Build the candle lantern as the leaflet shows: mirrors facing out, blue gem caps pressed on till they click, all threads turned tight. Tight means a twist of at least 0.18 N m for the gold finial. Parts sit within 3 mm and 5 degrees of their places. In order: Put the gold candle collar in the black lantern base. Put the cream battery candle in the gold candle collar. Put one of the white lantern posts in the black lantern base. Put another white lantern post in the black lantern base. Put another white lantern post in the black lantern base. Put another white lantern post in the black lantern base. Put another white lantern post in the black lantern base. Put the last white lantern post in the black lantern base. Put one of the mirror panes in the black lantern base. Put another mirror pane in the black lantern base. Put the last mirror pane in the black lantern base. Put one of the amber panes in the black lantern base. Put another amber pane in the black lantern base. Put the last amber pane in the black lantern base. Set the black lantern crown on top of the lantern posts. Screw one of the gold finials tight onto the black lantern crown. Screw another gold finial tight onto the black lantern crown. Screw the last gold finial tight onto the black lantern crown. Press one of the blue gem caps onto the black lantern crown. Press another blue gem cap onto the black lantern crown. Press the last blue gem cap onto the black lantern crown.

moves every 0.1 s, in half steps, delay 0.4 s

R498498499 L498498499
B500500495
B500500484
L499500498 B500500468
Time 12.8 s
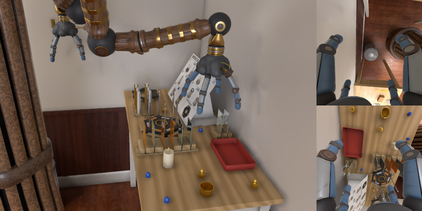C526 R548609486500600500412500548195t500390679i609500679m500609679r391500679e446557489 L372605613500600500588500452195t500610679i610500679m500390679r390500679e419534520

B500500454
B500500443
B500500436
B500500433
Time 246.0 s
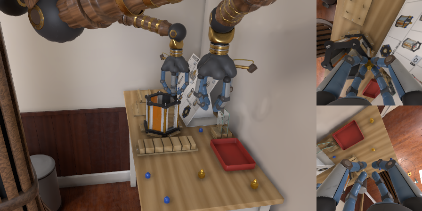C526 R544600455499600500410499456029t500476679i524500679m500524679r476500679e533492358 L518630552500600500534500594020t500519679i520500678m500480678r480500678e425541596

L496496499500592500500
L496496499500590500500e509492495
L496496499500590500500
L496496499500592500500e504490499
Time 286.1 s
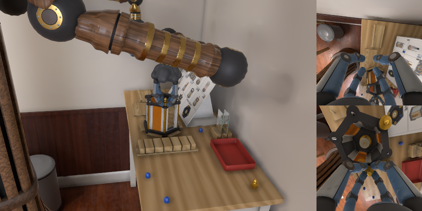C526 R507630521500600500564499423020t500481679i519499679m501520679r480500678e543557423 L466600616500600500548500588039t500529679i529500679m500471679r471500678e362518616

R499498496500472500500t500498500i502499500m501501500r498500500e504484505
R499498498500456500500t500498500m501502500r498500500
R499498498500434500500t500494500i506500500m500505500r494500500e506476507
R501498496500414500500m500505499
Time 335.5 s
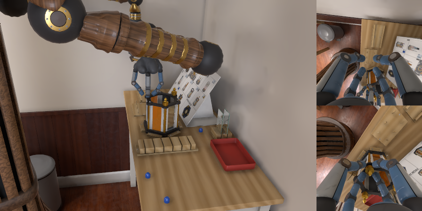C526 R486629546500600499597500523035t500473679i527500679m500528679r473500678e534557453 L466600616500600500548500588039t500529679i529500679m500471679r471500678e362518616

R501498498500408500500e504478505
R499498498500408500500
R499498498500408500500e502476508
R499498496500408500500
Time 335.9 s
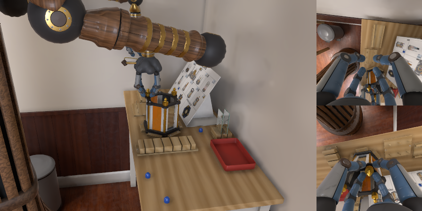C526 R486629546500600500557500582035t500473679i527500679m500528679r473500678e536551454 L466600616500600500548500588039t500529679i529500679m500471679r471500678e362518616

R499498496500406500500e502478506
R499498496500406500500
R501498498500408500500e500478508
R499498498500408500500
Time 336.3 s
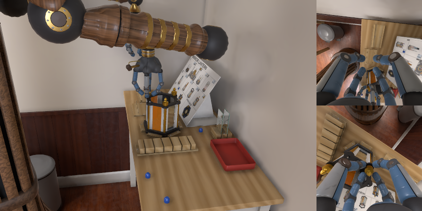C526 R486629546501600500489500599035t500473679i527500679m500528679r472500678e536546455 L466600616500600500548500588039t500529679i529500679m500471679r471500678e362518616

R499496498500406500500
R499498496500406500500e499488504
R499500496500408500500e500480506
R499498496500408500500
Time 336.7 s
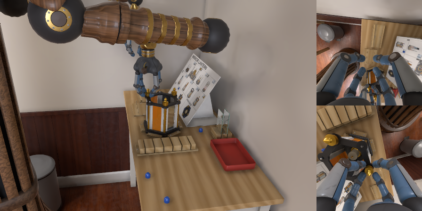C526 R486629546501600500425500567035t500473679i527500679m500528679r472500678e537541456 L466600616500600500548500588039t500529679i529500679m500471679r471500678e362518616

R499498498500408500500
R499498498501408502500e499488504
R499498496501406502500
R501498496502406499500e499486504
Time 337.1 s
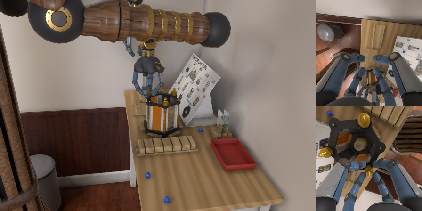C526 R486629546500600500400500500035t500473679i527500679m500528679r472500678e537537457 L466600616500600500548500588039t500529679i529500679m500471679r471500678e362518616

R499498498502408499500
R499498498500408500500
R501498496500406500500e496492507
R501498496500406500500
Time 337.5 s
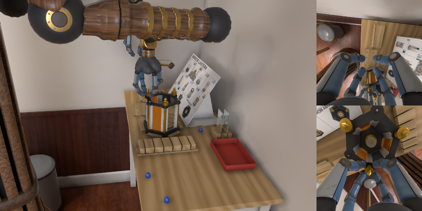C526 R486629546500600500426500433035t500473679i527500679m500528679r472500678e537534458 L466600616500600500548500588039t500529679i529500679m500471679r471500678e362518616

R499498498500416500500e499490504
R499500498500452500500
hold
hold
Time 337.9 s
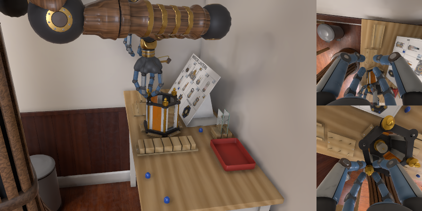C526 R486629546500600500489500401035t500473679i527500679m500528679r472500678e537531458 L466600616500600500548500588039t500529679i529500679m500471679r471500678e362517616

hold
R499498496500504500500t500503500i497500500m500497500r502500500
R499498496500510500500t500505500i495500500m500495500r504500500
R499498496502526499500
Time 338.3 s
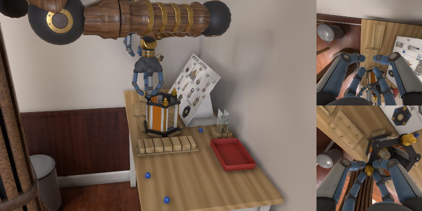C526 R486629546500600500520500402035t500473679i527500679m500528679r472500678e537530459 L466600616500600500548500588039t500529679i529500679m500471679r471500678e362518616

R499498498502544499500t500505500i495500500m500495500r504500500
R499498498500566500500t500505500i495500500m500495500r504500500e498512501
R501500496500584500500t500505500i495500500m500495500r504500500e498510501
R501500496500590500500t500499499i500501499m500500499r505500500
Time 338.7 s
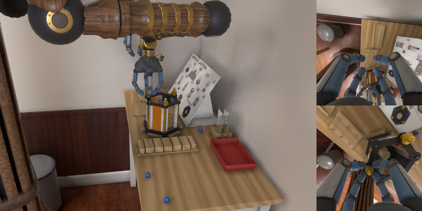C526 R486629546500600500513500401029t500476679i525500679m500525679r475500679e537531459 L466600616500600500548500588039t500529679i529500679m500471679r471500678e362518616

R499500496500590500500t500503498i496501498m500496498r502500499e500512500
R499500496500590500500t500509496i489500494m500489494r509500495
R499498496500590500500t500514494i482500491m500482491r515500491
R499498496500592500500t500515492i479500489m500480489r519500489e498512501
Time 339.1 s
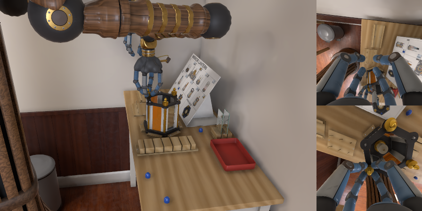C526 R486629546500600500459500409023t500479680i521500680m500521680r478500679e537533458 L466600616500600500548500588039t500529679i529500679m500471679r471500678e362518616

R499498496500592500500i481500489
R497498497500592500500i482499490
R497498497500594500500m502481490e498520499
R497498497500594500500
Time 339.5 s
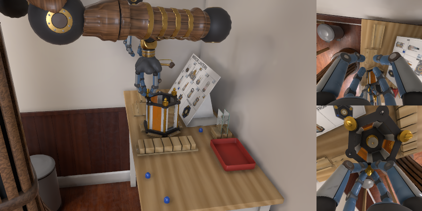C526 R486629546500600500410500457020t500480679i520500679m500520679r480500678e537536457 L466600616500600500548500588039t500529679i529500679m500471679r471500678e362518616

R499498498500594500500e498514501
R499498496500594500500
R499498496500594500500
R499498498500594500500e496522499
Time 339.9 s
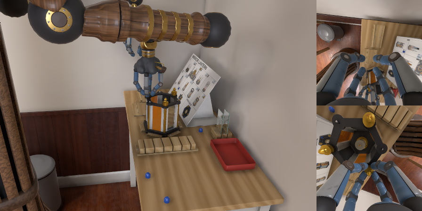C526 R486629546500600500404500528020t500481679i519500678m499520678r480499678e537540456 L466600616500600500548500588039t500529679i529500679m500471679r471500678e362518616

R499498498500594500500
R499498496500594500500e496522499
R499498496500594500500
R499498498500594500500e496522499
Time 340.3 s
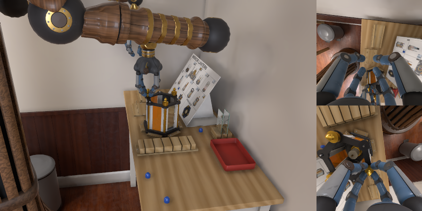C526 R486629546500600500447500585020t500481679i519500678m499520679r480500678e537544456 L466600616500600500548500588039t500529679i529500679m500471679r471500678e362518616

R499498496500594500500
R499498496499594498500e494524500
R499498496499594498500
R499498496500594500500i482498490r518501489e493526498
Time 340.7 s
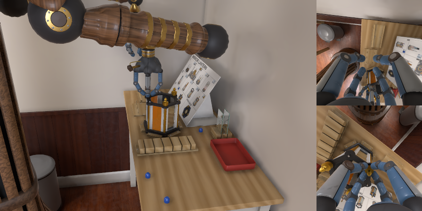C526 R486630546500600500518500598020t500481679i519500678m499520679r480500678e536549455 L466600616500600500548500588039t500529679i529500679m500471679r471500678e362518616

R499498496502594499500
R499498496500594500500e493528496
R499498496500594500500
R499498496500594500500e489530499
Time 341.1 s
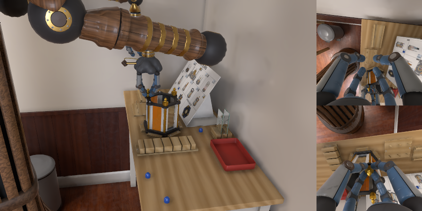C526 R486630546500600499579500561020t500481679i519500678m500520679r480500678e535554454 L466600616500600500548500588039t500529679i529500679m500471679r471500678e362518616

R499498496500594500500
R499498496500594500500e487532500
R499498496500586500500
R499498496500550500500
